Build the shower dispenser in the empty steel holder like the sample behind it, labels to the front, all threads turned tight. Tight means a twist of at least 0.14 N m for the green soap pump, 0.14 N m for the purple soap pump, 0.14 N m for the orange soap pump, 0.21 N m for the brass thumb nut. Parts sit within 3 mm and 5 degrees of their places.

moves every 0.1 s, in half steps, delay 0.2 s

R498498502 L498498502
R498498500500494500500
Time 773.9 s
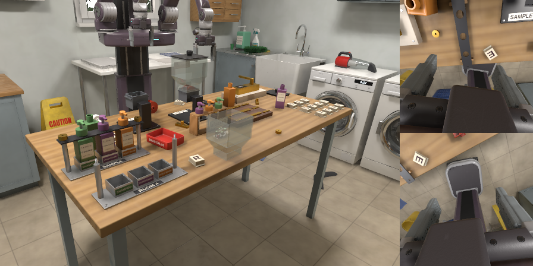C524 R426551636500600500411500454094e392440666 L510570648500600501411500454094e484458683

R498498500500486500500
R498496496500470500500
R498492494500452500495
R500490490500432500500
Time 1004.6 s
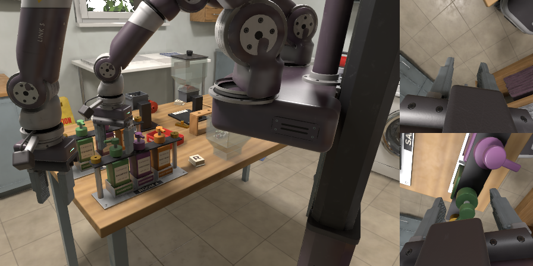C524 R444598431500600500599500483075e494494443 L431595367500600500600500494041e461474371

R504498502500380500500
R502498502500380500500
R502498502500380500500
R502498500500380500500
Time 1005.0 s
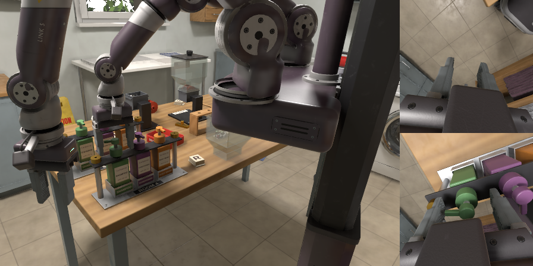C524 R444598431500600500576500565075e494494443 L431595367500600500600500494041e461474371

R504498500500382500500
R504498500500378500500
R504498502500380500500
R502498502500380500500
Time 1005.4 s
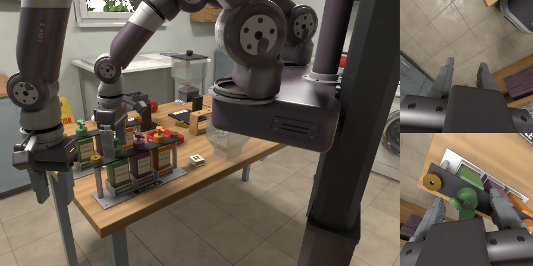C524 R444598431500600500501500600075e494494443 L431595367500600500600500494041e461474371

R502498502500382500500
R502498500500380500500
R502498500500380502500
R504498500498380502500
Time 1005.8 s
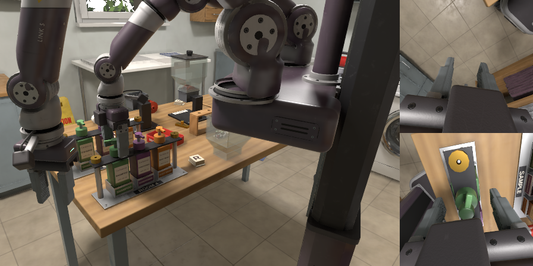C524 R444598431500600500431500573075e494494443 L431595367500600500600500494041e461474371

R504498502500380500500
R502498502500382500500
R502498500500382500500
R502498500500380502500
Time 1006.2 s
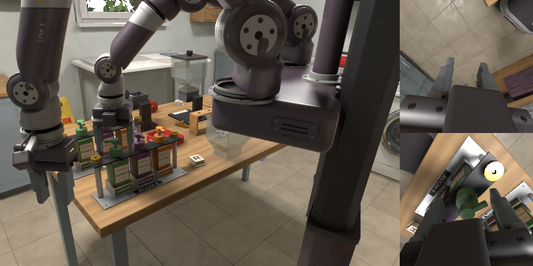C524 R444598431500600500401500484075e494494443 L431595367500600500600500494041e461474371

R504498500500378502500
R504498502500380500500
R504500502500384500491
R502502502498418500500
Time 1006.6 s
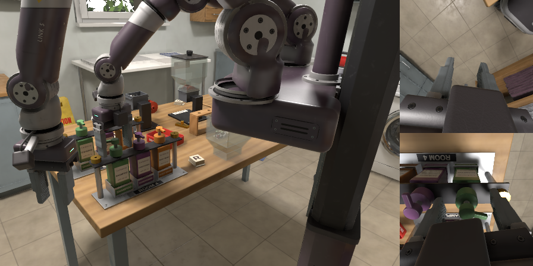C524 R444598431500600500448500414075e494494443 L431595367500600500600500494041e461474371

R502504500498466500460
R502502500500494500460
R502500500500500502460
hold
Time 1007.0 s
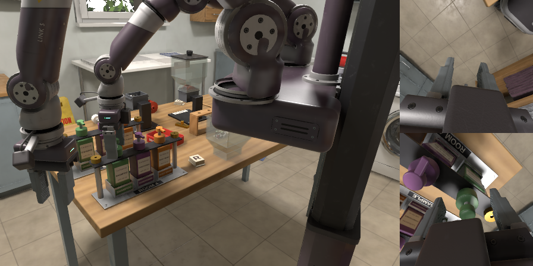C524 R444599431500600500503500400075e494495443 L431595367500600500600500494041e461474371

R504498502500500500471
hold
R504498502500502500500
R504498502500524500500
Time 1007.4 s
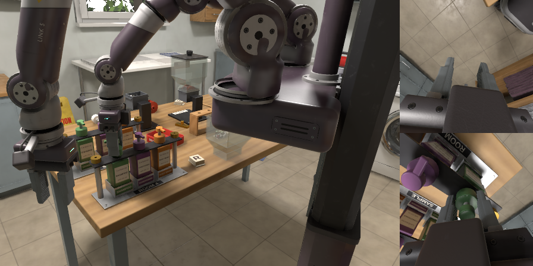C524 R444599431500600500504500400035e494495443 L431595367500600500600500494041e461474371

R504498502500552500500
R504500500500582500500
R504500500500604498500
R504500500500618498500
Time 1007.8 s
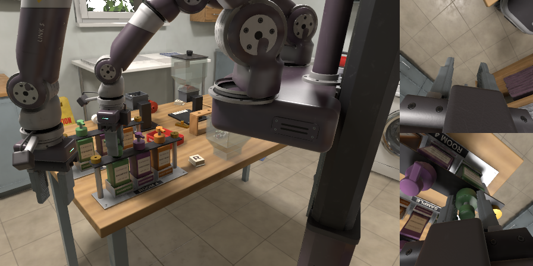C524 R444599431500600500486500401035e494495443 L431595367500600500600500494041e461474371

R504500502500620498500
R504500500500622500500
R504500500500620500500
R504500500500620498500
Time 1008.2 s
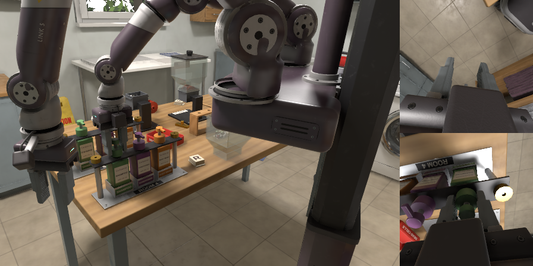C524 R444599431500600500426500433035e494495443 L431595367500600500600500494041e461474371

R502500500500620498500
R502500500500620498500
R504500500500620500500
R504500500498622500500
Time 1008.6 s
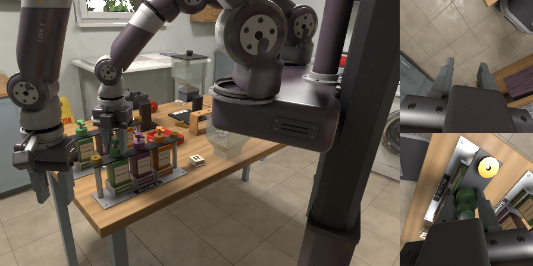C524 R444599431500600500403500524035e494495443 L431595367500600500600500494041e461474371

R502500502498622500500
R502500500498622498500
R502500500500620498500
R502500500500622500500
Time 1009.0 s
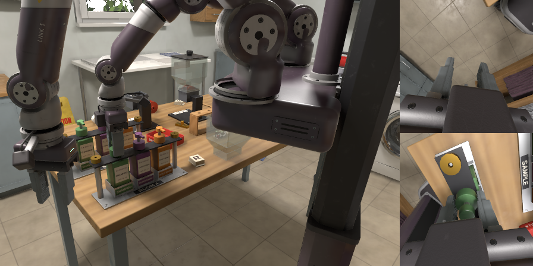C524 R444599431499600500446499584035e494495443 L431595367500600500600500494041e461474371

R502500500498622500500
R502500502498620500500
R502500502500618500500
R502500500500598500500
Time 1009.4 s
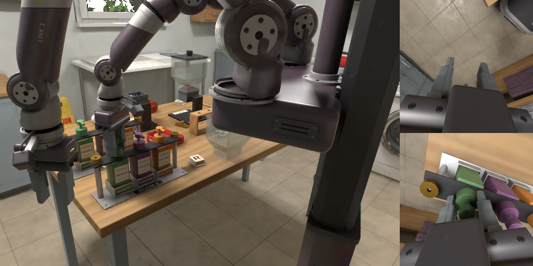C524 R444599431500600501530499596035e494495443 L431595367500600500600500494041e461474371

R504500500500572500500
R504500502500550502500
R502498502500534500500
R502498502500522500500
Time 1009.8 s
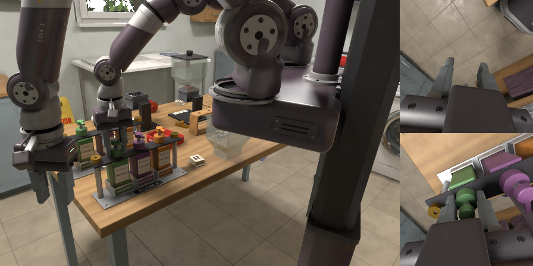C524 R444600431500600500587499549035e494495443 L431595367500600500600500494041e461474371

R502498502500516500500
hold
hold
R504498500500502502515
